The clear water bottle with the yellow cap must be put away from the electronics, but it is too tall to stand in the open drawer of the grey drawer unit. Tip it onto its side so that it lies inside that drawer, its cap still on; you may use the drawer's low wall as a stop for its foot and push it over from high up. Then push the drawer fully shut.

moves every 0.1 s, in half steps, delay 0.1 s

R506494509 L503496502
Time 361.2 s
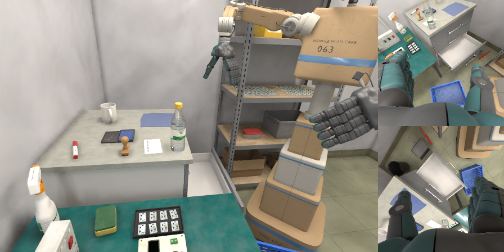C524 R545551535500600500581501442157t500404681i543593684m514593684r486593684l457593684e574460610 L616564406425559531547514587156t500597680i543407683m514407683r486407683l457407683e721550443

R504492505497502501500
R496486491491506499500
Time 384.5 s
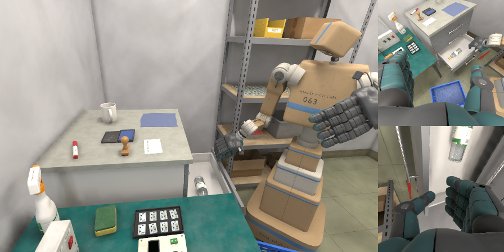C524 R561676529447583517416453472026t500472680i543523683m514523683r486523683l457523683e644632584 L616564406426559531547513587156t500597680i543407683m514407683r486407683l457407683e712586415

R560500585503496511500t500501500i500499500m500499500r500499500l500499500
R557506583504496512500t500503500i500498500m500498500r500498500l500498500
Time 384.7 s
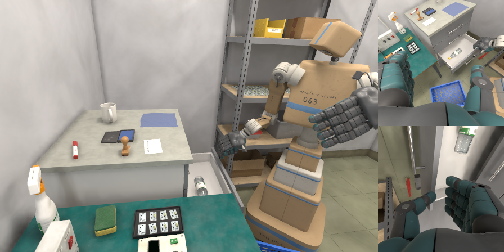C524 R568676538444581517419450470022t500474679i543523683m514523683r486523683l457523683e657629591 L616564406426559531547513587156t500597680i543407683m514407683r486407683l457407683e712586415

R554522580503496514500t500500501i500501500m500501500r500501500l500501500
R547544569502494513500i500501500m500501500r500501500l500501500
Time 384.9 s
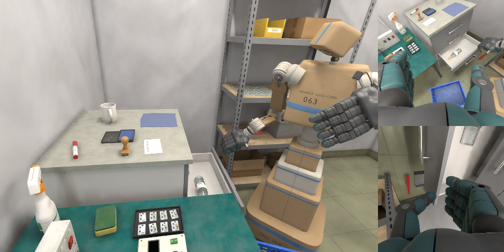C524 R574677547440578516422446468023t500474679i543522683m514522683r486522683l457522683e671624596 L616564406426559531547513587156t500597680i543407683m514407683r486407683l457407683e712586415

R533570546503494511500
R517590525503496511500
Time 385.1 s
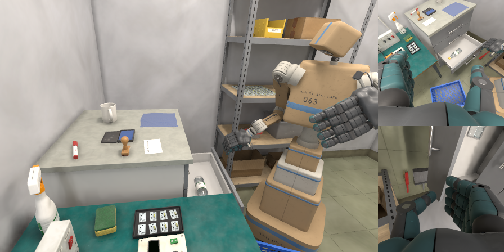C524 R579682555436575515425443466023t500474680i543523684m514523684r486523684l457523684e682618600 L616564406426559531547513587156t500597680i543407683m514407683r486407683l457407683e712586415

R506598509502496513500
R498594499501496510500
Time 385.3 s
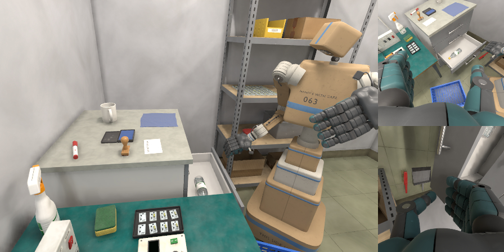C524 R581692558432572515429440464024t500474680i543523684m514523684r486523684l457523684e685617599 L616564406426559531547513587156t500597680i543407683m514407683r486407683l457407683e712586415

R482574496500496504500
R466552493499498502500
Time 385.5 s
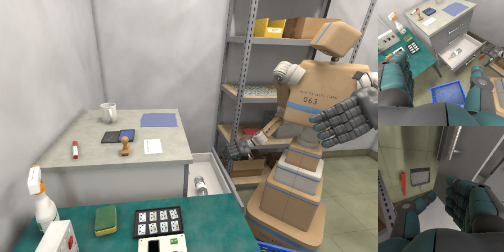C524 R581703558429569514432437462024t500474680i543523684m514523684r486523684l457523684e683619597 L616564406426559531547513587156t500597680i543407683m514407683r486407683l457407683e712586415

R459526494
R459508494500500500500
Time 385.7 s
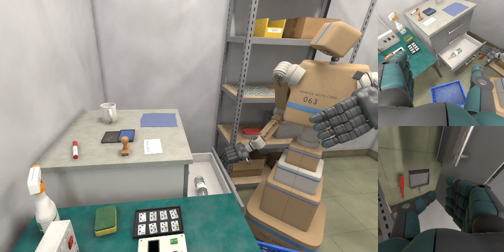C524 R577709558428568513433436462024t500474680i543523684m514523684r486523684l457523684e677622597 L616564406426559531547513587156t500597680i543407683m514407683r486407683l457407683e712586415

R464500494
R468496494
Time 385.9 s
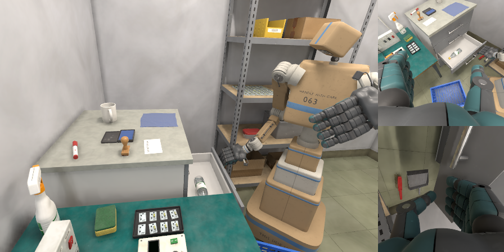C524 R572711557428568513433436462024t500474680i543523684m514523684r486523684l457523684e672624597 L616564406426559531547513587156t500597680i543407683m514407683r486407683l457407683e712586415

R464494494
R453496492
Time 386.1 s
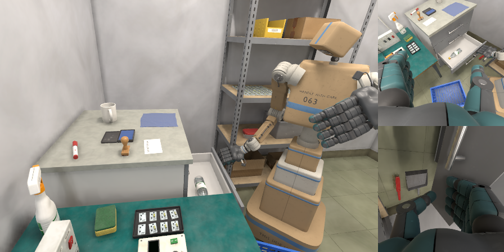C524 R569711556428568514433436462023t500474680i543522683m514522683r486522683l457522683e668625598 L616564406426559531547513587156t500597680i543407683m514407683r486407683l457407683e712586415

R439496488
R427496488l500502501
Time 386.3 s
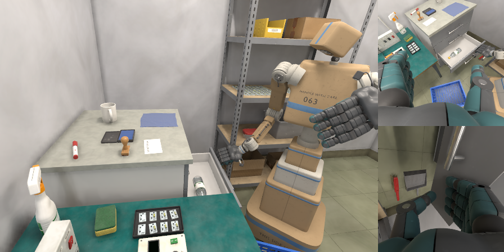C524 R564711556428568514433436462022t500474680i543522683m514522683r486522683l457522683e663626598 L616564406425559531547514587156t500597680i543407683m514407683r486407683l457407683e712586415

R413496484l500503501
R405496483
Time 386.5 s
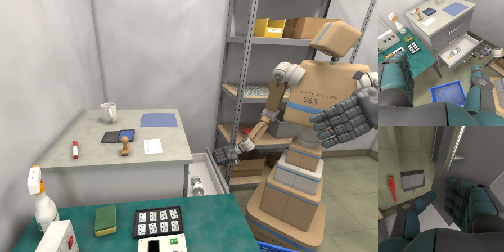C524 R557711554428568514433436462022t500474680i543522683m514522683r486522683l457522683e655627598 L616564406426559531547513587156t500597680i543407683m514407683r486407683l457407683e712586415

R401496481
R400494483l500504501
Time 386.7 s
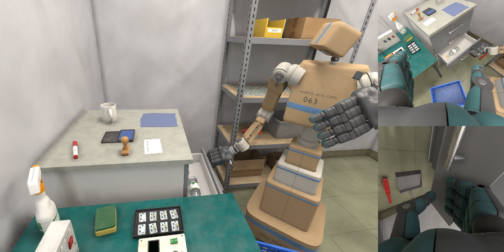C524 R546711553428568514433436462022t500474680i543522683m514522683r486522683l457522683e645628596 L616564406426559531547513587156t500597680i543407683m514407683r486407683l457407683e712586415

R401494481
R401494481
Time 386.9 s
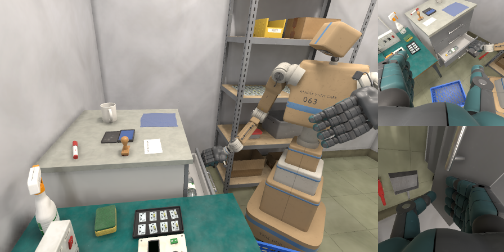C524 R535711551428568514433436462022t500474680i543522683m514522683r486522683l457522683e635628594 L616564406426559531547514587156t500597680i543407683m514407683r486407683l457407683e712586415

R401494481
R406492481l500505501
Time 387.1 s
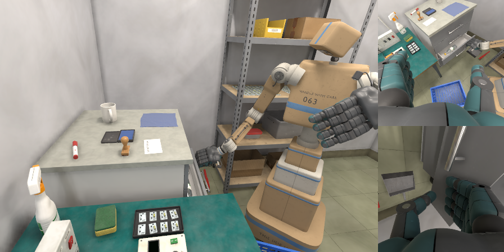C524 R524711549428568514433436462022t500474680i543522683m514522683r486522683l457522683e625628591 L616564406426559531547514587156t500597680i543407683m514407683r486407683l457407683e712586415

R416492483500496500500
R430492487
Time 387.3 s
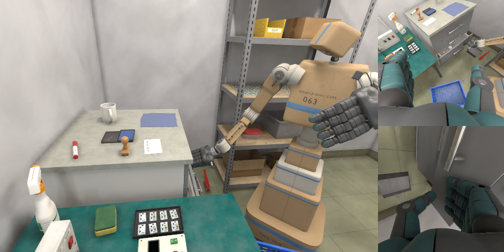C524 R514711547428568514433436462023t500474680i543522683m514522683r486522683l457522683e616626586 L616564406426559530547514587156t500597680i543407683m514407683r486407683l457407683e712586415

R443494490l500505501
R453494492l500505502
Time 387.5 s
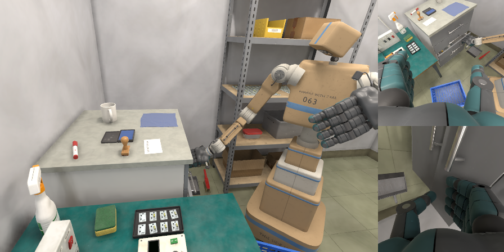C524 R505710546428568513433436462023t500474680i543522683m514522683r486522683l457522683e610625582 L616564406426559531547514587156t500597680i543407683m514407683r486407683l457407683e712586415

R465494495
R477494495l500505502
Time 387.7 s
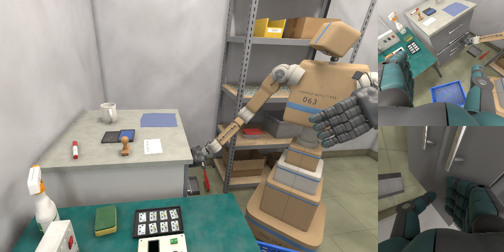C524 R500710545428568513433436462023t500474680i543523683m514523683r486523683l457523683e606624579 L616564406426559531547514587156t500597680i543407683m514407683r486407683l457407683e712586415

Rl500503501
R502496501l500501500
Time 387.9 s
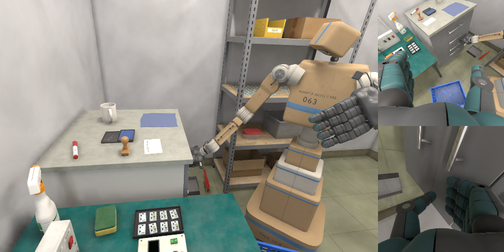C524 R497710544428568513433436461024t500474680i543524684m514524684r486524684l457524684e603623577 L616564406426559531547514587156t500597680i543407683m514407683r486407683l457407683e712586415

Rl500499500
hold
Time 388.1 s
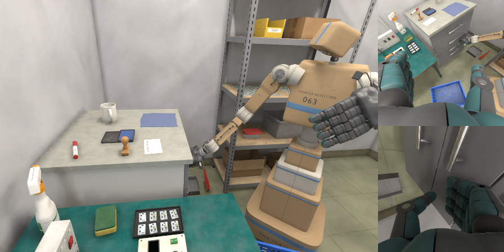C524 R496710544428568513433436461024t500474680i543524684m514524684r486524684l457524684e603623577 L616564406426559531547513587156t500597680i543407683m514407683r486407683l457407683e712586415

hold
hold
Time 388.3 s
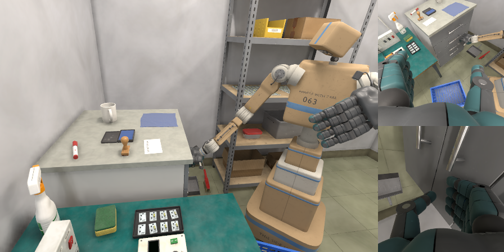C524 R496710544428568513433436461024t500474680i543524684m514524684r486524684l457524684e603623577 L616564406426559531547514587156t500597680i543407683m514407683r486407683l457407683e712586415

R502496501
hold
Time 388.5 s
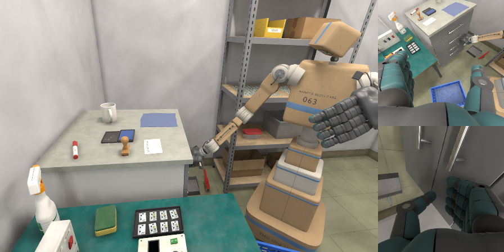C524 R496710544428568513433436461024t500474680i543524684m514524684r486524684l457524684e603623577 L616564406426559531547513587156t500597680i543407683m514407683r486407683l457407683e712586415

hold
hold
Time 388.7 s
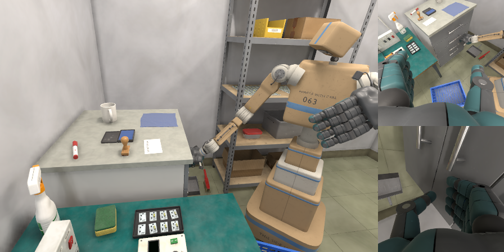C524 R496710544428568513433436461024t500474680i543524684m514524684r486524684l457524684e603623576 L616564406426559531547513587156t500597680i543407683m514407683r486407683l457407683e712586415

R521492501t500498500i500501500m500501500r500501500l500501500
R541488502t500493500i500507500m500507500r500507500l500507500
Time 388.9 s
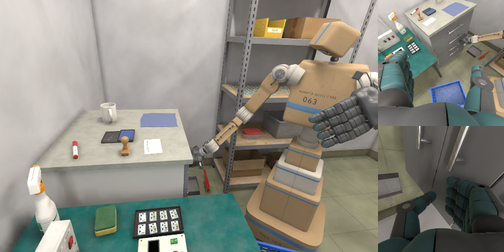C524 R496710544428568513433436461024t500474680i543524684m514524684r486524684l457524684e603623576 L616564406426559531547513587156t500597680i543407683m514407683r486407683l457407683e712586415

R559482496t500487500i500512500m500512500r500512500l500512500
R565476486t500483500i500516500m500516500r500516500l500516500
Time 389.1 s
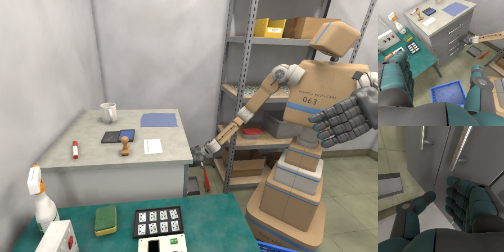C524 R501710544428568513433436461027t500472680i543525684m514525684r486525684l457525684e606624580 L616564406426559531547513587156t500597680i543407683m514407683r486407683l457407683e712586415

R560474479
R550474472
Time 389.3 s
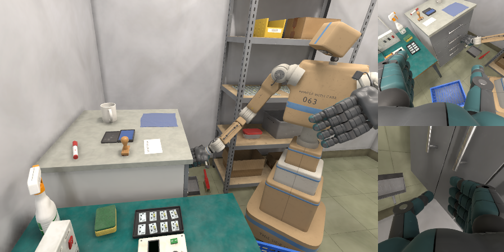C524 R508707543428568513433436461044t500464680i543534684m514534684r486534684l457534684e612625583 L616564406426559531547513587156t500597680i543407683m514407683r486407683l457407683e712586415

R536478476
R527484484
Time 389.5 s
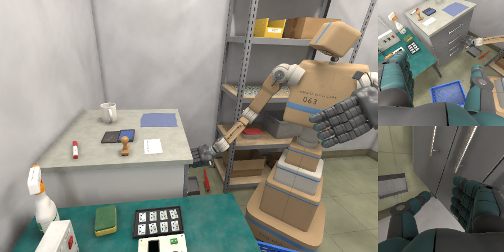C524 R513705540428568513433436461057t500458680i543540684m514540684r486540684l457540684e616627585 L616564406426559531547513587156t500597680i543407683m514407683r486407683l457407683e712586415

R512490491
R505494496
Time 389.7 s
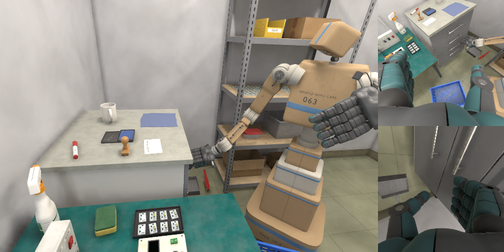C524 R516703538428568513433436461059t500456680i543541684m514541684r486541684l457541684e618627585 L616564406426559531547513587156t500597680i543407683m514407683r486407683l457407683e712586415

hold
hold
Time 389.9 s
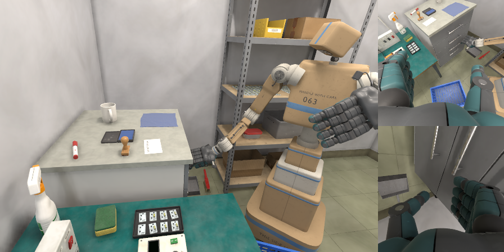C524 R517703538428568513433436461060t500456680i543541684m514541684r486541684l457541684e618627584 L616564406426559531547513587156t500597680i543407683m514407683r486407683l457407683e712586415

hold
hold
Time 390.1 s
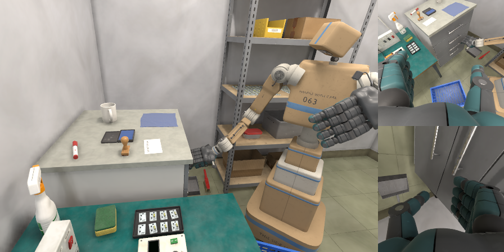C524 R517703537428568513433436461060t500456680i543541684m514541684r486541684l457541684e618628584 L616564406426559531547513587156t500597680i543407683m514407683r486407683l457407683e712586415

hold
hold
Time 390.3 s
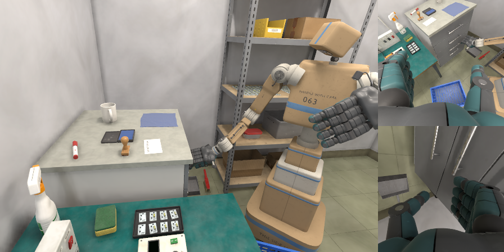C524 R517703537428568513433436461060t500456680i543541684m514541684r486541684l457541684e618628584 L616564406426559531547513587156t500597680i543407683m514407683r486407683l457407683e712586415

hold
hold
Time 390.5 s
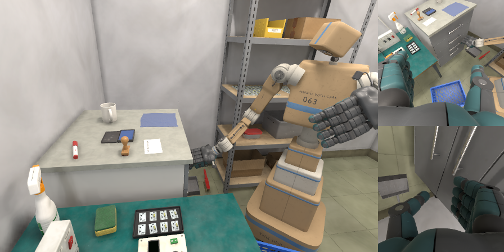C524 R517703537428568513433436461060t500456680i543541684m514541684r486541684l457541684e618628584 L616564406426559531547513587156t500597680i543407683m514407683r486407683l457407683e712586415

done
